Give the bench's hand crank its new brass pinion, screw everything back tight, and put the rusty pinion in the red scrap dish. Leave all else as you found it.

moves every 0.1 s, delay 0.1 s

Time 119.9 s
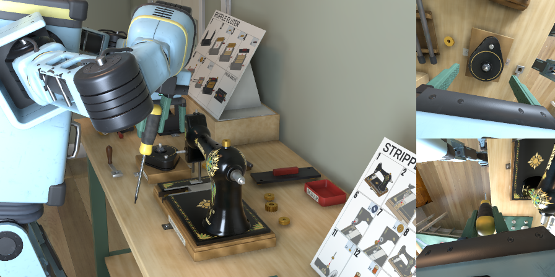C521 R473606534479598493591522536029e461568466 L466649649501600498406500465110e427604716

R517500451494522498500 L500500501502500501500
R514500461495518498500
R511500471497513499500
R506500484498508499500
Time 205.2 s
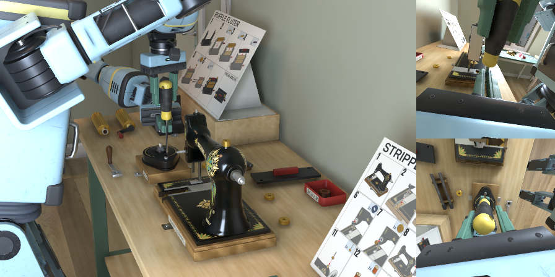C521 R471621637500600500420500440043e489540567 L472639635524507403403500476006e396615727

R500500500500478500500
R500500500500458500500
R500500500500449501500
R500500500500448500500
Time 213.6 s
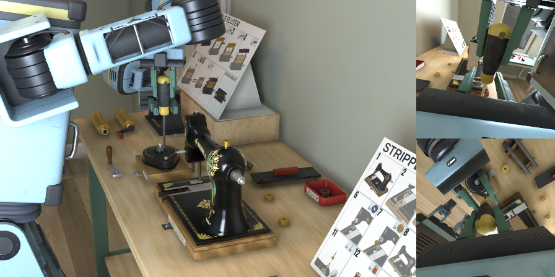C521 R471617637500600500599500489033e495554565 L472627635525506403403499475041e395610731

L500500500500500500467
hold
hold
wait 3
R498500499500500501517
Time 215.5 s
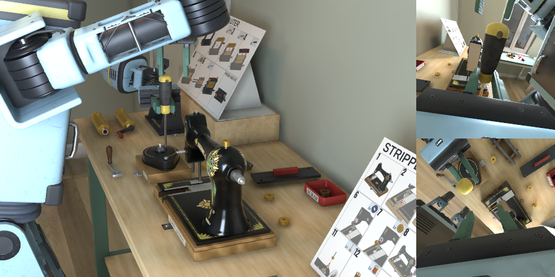C521 R481598617500600501599500489050e496546542 L472623635525508403403499475027e395607732

R522493454 L501485500508498515500e512463511
R523492454 L505492502512496521500
R523491454 L511500503514494522500
R523493454 L515508504514492523500
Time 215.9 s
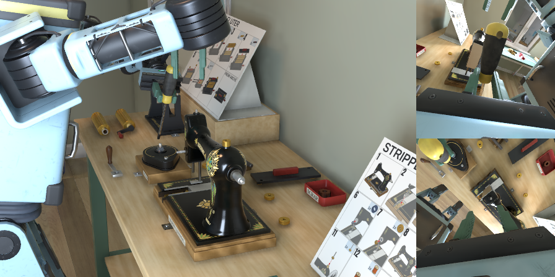C521 R491595597500600501599500489050e495548520 L474620636525529408408477468027e402590735

R523492454 L517510505514491523500
R522492454e485504460 L518512505514490522500
R522492455 L519513505514488521500
R519493461 L519513506514486520500
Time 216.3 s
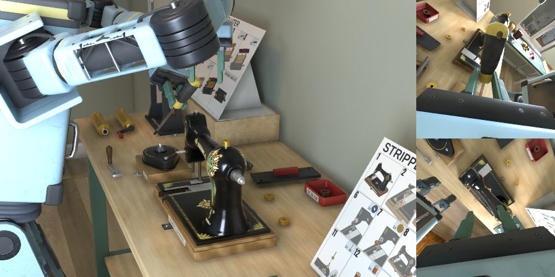C521 R501591577500600501599500489050e489551502 L482625638524555420426457448027e415572732

R514495470 L519514506514485519500e531453476
R509497482 L520514506514485518500
R504499493 L519514507515484516500
L519513508515482515500
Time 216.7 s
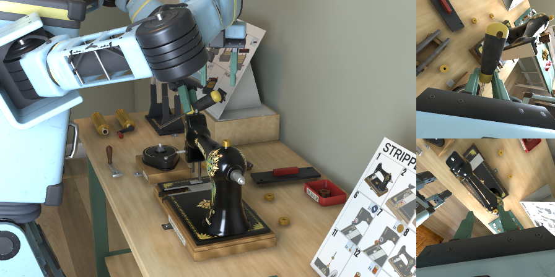C521 R506590568500600501599500489050e486553495 L491631641522577439454453424027e428553720

L519513507515481514500
L519513507515480513500e525475458
R500500500 L519512507515480511500e522488464
L519512507515479510500e521497467
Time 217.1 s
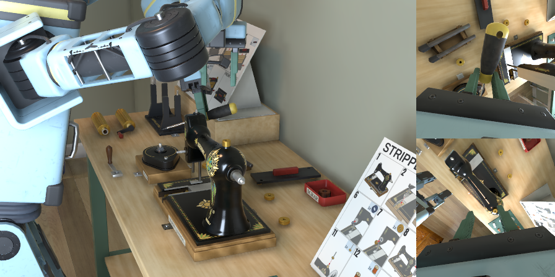C521 R505590568500600500599500489050e486553496 L499637645519591464489466407027e439542703

L519512507515478509500e519502469
L519512507515478507500e519507470
L519511507515479505500e518511472
L516510506513481503500e516513476
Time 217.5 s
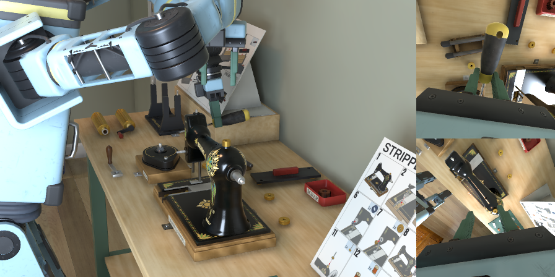C521 R505590568500600500599500489050e486553496 L508643648515599492523488403027e448545690

L512506505510485502500e511511483
L506504503507491501500e507509490
hold
L501500500
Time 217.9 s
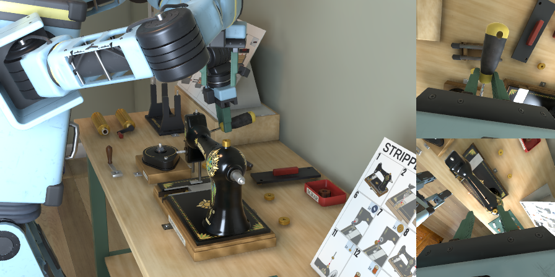C521 R505590568500600500599500489050e486553496 L511644649513599505538499407027e451549685

hold
hold
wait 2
B501498500
B502494500
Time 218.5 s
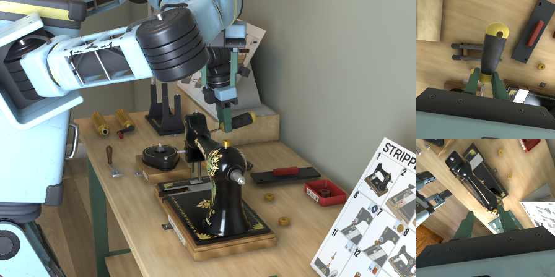C521 R505590568500600500599500489050e486553495 L511645649513599504537499407027e451549684

L500500500500499500500 B503491500
B505487500
B506484500
B507481500
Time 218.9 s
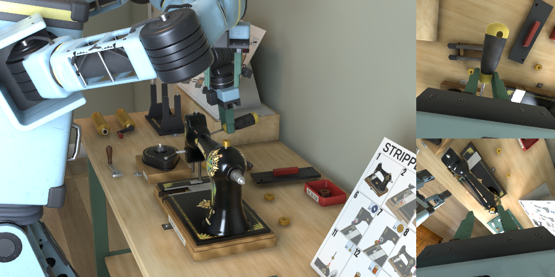C521 R508589564500600500599500489050e490553491 L514644646513599504538499408027e455549680

B508477500
B509474500
B510472500
B511470499
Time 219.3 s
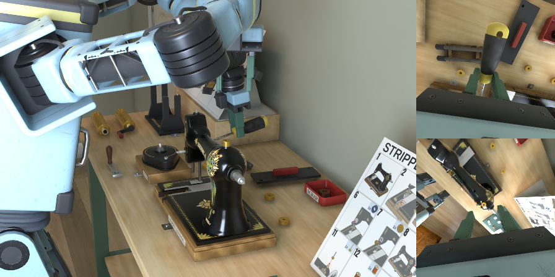C521 R515590555500600500599500489050e497553482 L521645637513599504538499408027e462549671

B512467499
B513466500
B513464500
B513463500
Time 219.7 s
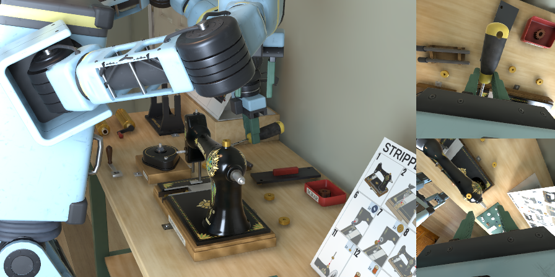C521 R526590543500600500599500489050e508553469 L531645625513599504538499408027e473549658

B513462500
B514462500
B514463500
B513463500
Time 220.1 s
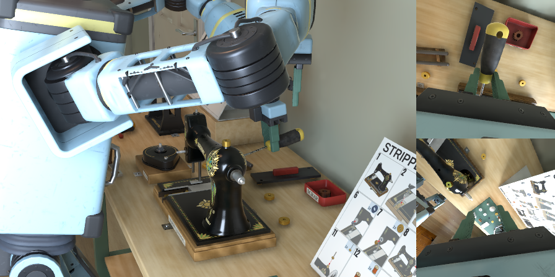C521 R537590529500600500599500489050e519553455 L543644611513599504538499408027e484549644

B513463499
B513464499
B513466500
B512468500
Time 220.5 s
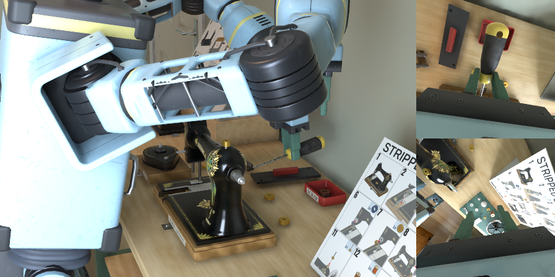C521 R548590515500600500599500489050e529553442 L554644597513599504538499407027e495549631

B511470500
B510472500
B509475500
B508478500
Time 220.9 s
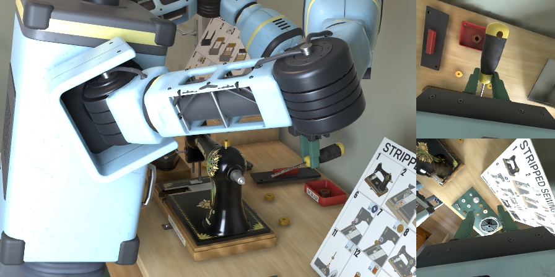C521 R557590505500600500599500489050e538553432 L562645586513599504538499407027e503549621

B506481500
B505484500
B504488500
B503492500
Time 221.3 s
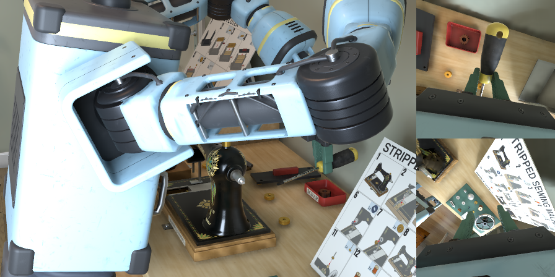C521 R562590498500600500599500489050e543553426 L568645580513599504538499407027e508549615

B502496500
hold
hold
hold
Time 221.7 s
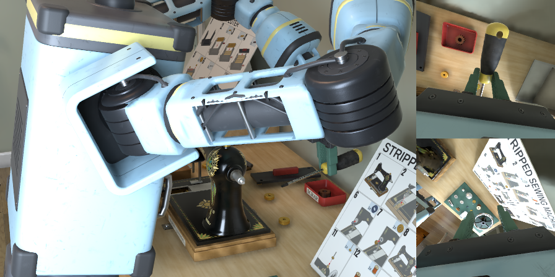C521 R563590497500600500599500489050e543553425 L569645579513599504538499407027e509549614

hold
hold
hold
hold
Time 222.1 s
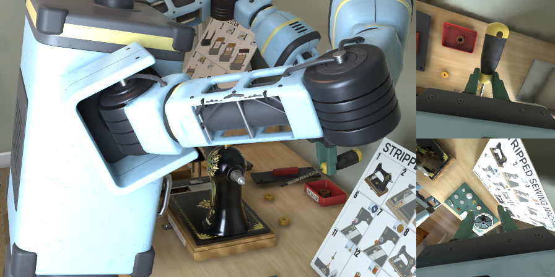C521 R563590497500600500599500489050e543553425 L569645579513599504538499407027e509549614

L503501490e503507496
L507503479e507516492
L511507469e511525486
L512513465e513527478
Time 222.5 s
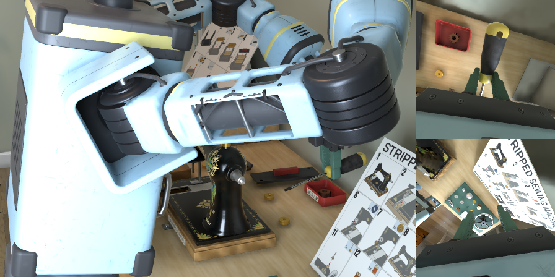C521 R563590497500600500599500489050e543553425 L572646570513599504538499407027e512556610

L509516474
L504516487
L501510496
L500503499
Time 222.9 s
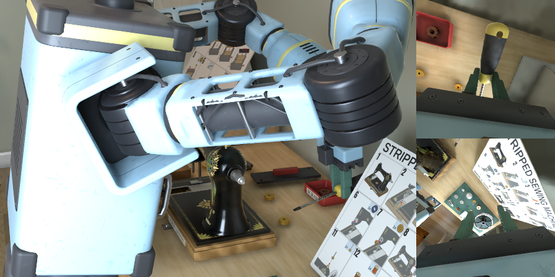C521 R563590497500600500599500489050e543553425 L574653563513599505538499407027e515562604

hold
hold
L499510500499500502500
L499522500498500505500
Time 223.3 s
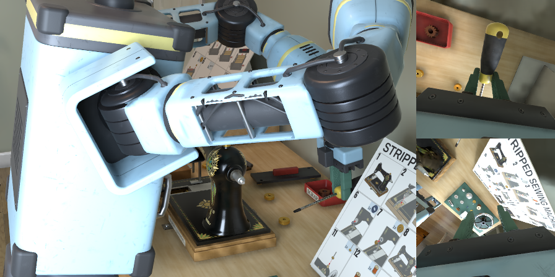C521 R563590497500600500599500489050e543553425 L574654563512599504538499407027e515564604

L499533500498500507500
L500537500498500507500
L499533500498500506500
L499523500499500504500
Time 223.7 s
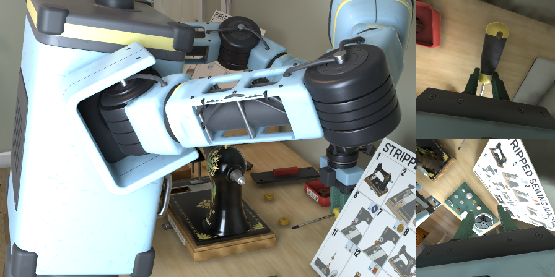C521 R563590497500600500599500489050e543553425 L574669563501600500538500407027e516579600

L500514500
L500511500
L500506500
L500502500500500500515
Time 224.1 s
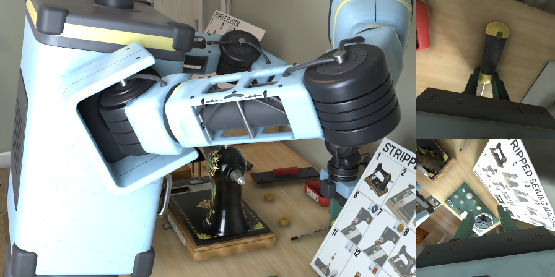C521 R563590497500600500599500489050e543553425 L574674563500600500538500407027e516583598

hold
hold
hold
hold
hold
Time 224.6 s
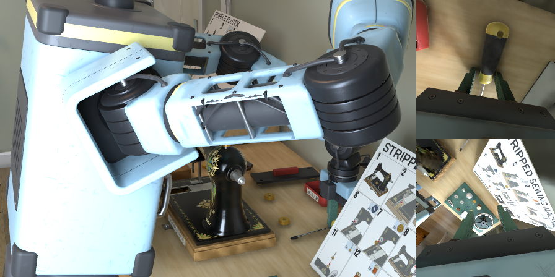C521 R563590497500600500599500489050e543553425 L574674563500600500538500407042e516583598

L500489500
L501476500500501500503
L501464500500507500500
L499457500500513500500
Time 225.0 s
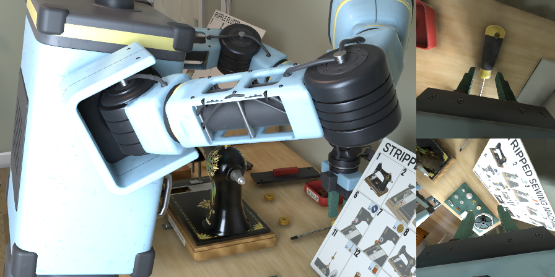C521 R563590497500600500599500489050e543553425 L574665563500600500534500406045e516576601

L500450501500517500500
L500447500500519501500
L499447500500520501500
L495447500499521500500
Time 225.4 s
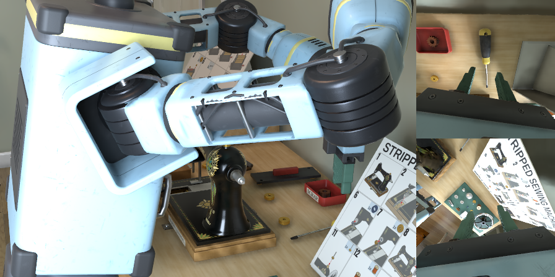C521 R563590497500600500599500489050e543553425 L574642563500600500506500400045e515563606

L485451502499522500500
L473456504500523501500
L462467505501522501500
L454475506500521500500
